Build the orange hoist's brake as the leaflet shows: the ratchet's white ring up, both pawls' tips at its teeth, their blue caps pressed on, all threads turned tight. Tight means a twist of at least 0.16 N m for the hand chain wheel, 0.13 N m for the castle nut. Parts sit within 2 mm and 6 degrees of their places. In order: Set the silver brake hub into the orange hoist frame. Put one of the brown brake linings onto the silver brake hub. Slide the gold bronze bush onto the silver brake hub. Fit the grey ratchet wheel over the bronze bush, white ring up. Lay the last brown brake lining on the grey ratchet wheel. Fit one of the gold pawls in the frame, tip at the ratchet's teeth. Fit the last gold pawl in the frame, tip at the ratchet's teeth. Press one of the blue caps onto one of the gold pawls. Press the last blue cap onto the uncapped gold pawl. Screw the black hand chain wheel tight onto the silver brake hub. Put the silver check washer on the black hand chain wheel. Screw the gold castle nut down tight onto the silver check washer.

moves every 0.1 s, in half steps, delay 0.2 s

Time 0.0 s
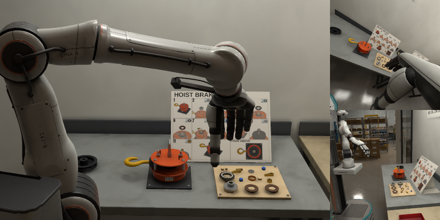C522 R538622496499600500527500596136t521485675i530648677m506649678r482650673l460647646e435545440

hold
B505498500
B517493500
B531487500
B541483500
B545482500
B541484500
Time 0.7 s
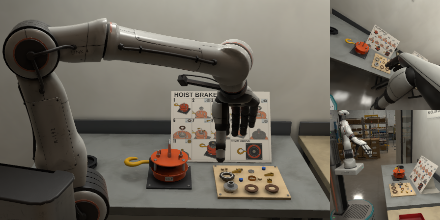C522 R544622503500600500527500596136t521484675i530648677m506649678r482650673l460647646e439545445

B530489500
B514495500
hold
hold
hold
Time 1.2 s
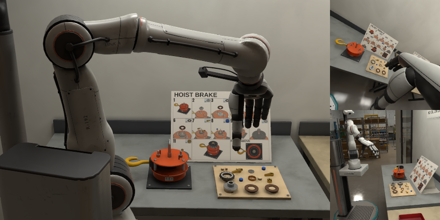C522 R555623518499600499527501596136t521484675i530648677m506649678r482650673l460647646e452545461

hold
hold
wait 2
Ri499500500m500495500r500499500
Ri496500500m500466495r500478502l501493503
Ri494500500m501428470r501439488l503462509
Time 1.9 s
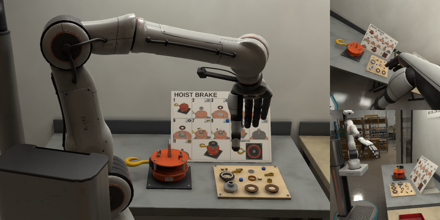C522 R554622517499600500527500596136t521484675i530648677m506649678r482650673l460647646e451545461

Ri493500499m502430444r503415448l509420487
Rm503459442r503439426l509420447
Rm502486467r502476446l505457436
Rm501496489r501497480l501493461
Rm500498493r501500497l501501488
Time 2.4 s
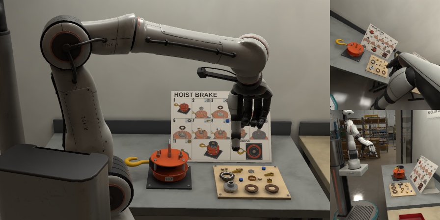C522 R554622517499600500527501596100t521484675i522644678m508566622r485559620l469562629e451545461

R499500503t500501500i499500500m500499494r500501494l501501494
R501506524t500507501i500494500
R507514553t500512501i500490500l500501497
R511520578t500515501i501489500
R512524591t500513500i500489499
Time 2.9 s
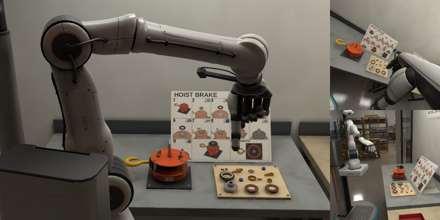C522 R554623519499600500527500596093t522487676i521641678m509562606r486557595l470555586e452545461

R512528595t500512500i500489500
R511532594504498498500t500512500i500488500
R510536592t500512500i500487497
R510540592t500511500i500488492
R510546587t500509496i501488484
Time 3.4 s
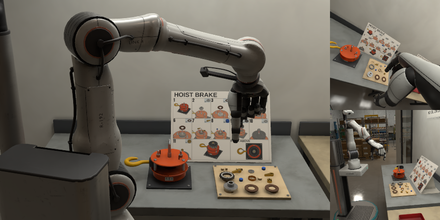C522 R558630543498600498526502597061t522509677i521621678m509562606r486557595l470555585e466543464

R509550581t500509490i502489483
R509552572t501510482i502490488
R508546559t500505488i501491496
R503532537t500504490i500497499
R500510513t501508495i500497500
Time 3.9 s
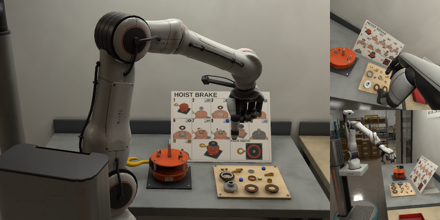C522 R561643566499600498525502597032t523527666i524599657m509562606r486557595l470555585e480545474

Rt500503500i500498499
R498496496504500498500t500506501i501491497m500500497r500501497l500501498
R499498498t500500498i500499500m500501500r500500499l501500500
Rt501501497
Rt501500498r500500501l500500501
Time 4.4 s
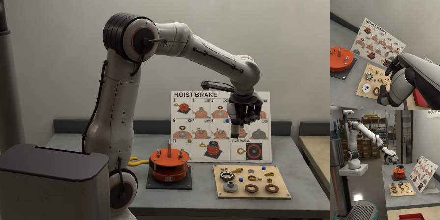C522 R561648571499600500525500597020t523535658i524592656m509561604r486557594l470556584e483546477

Rt501503499i500498499
R499498498t501511497i501490496m500500497r500501497l500501497
Rt501503500i500501500m500499500r500501500l501500500
Rt500500501i499503502m500500501r500500501
R499498498i499505502
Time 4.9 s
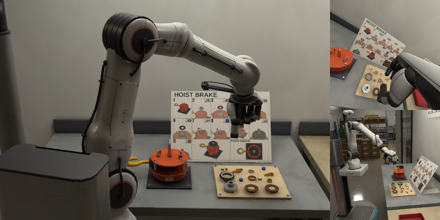C522 R561648571500600500525500597014t524540654i525590655m509562604r486557593l469556584e483546477

hold
hold
R499500498
R499508498e500508500
R499518498e500520500
R497530499e499534498
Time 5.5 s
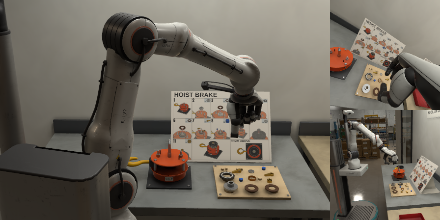C522 R561648571500600500525500597016t524540655i524593657m509562605r486557594l470556585e483546477

R497540499e500540500
R499548498e501542502
R499550498e504542503
R499544498e501542502
R499540498e500540500
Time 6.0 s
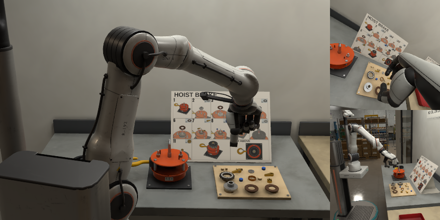C522 R561657571500600500525500597016t524540655i524593657m509562605r486557594l470556585e483554477

R499536498e499540498
R499536498e499542498
R500540500e500542500
R500540500e500542500
R497542499e500542500
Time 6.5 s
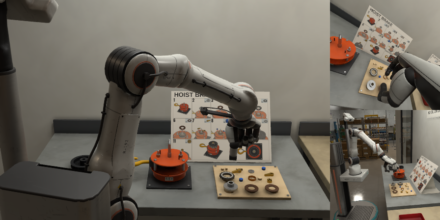C522 R561669570500600500525500597016t524540655i524593657m509562605r486557594l470556585e483566477

R497538499e499540498
R499540498e500540500
R499538498e500540500
R499536498e500540500
R499538498e500540500
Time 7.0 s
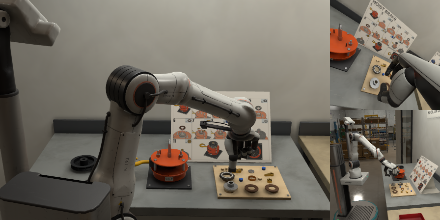C522 R561681571500600500525500597016t524540655i524593657m509562605r486557594l470556585e483577477

R500538500e500540500
R500530500e497540499
R499518498e495532496
hold
R500500500
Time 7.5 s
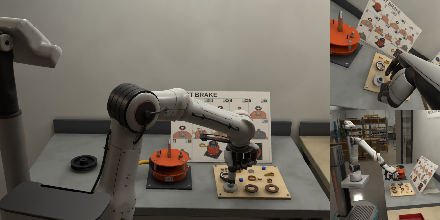C522 R561691571500600500525500597016t524540655i524593657m509562605r486557594l470556585e483588477

hold
hold
hold
R497510508
R498522517
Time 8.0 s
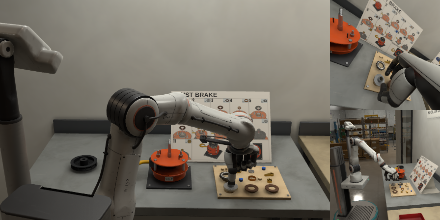C522 R561692571500600500525500597016t524540655i524593657m509562605r486557594l470556585e483590477

R499532516
R500536509
R499532503
R497522499
R499510498
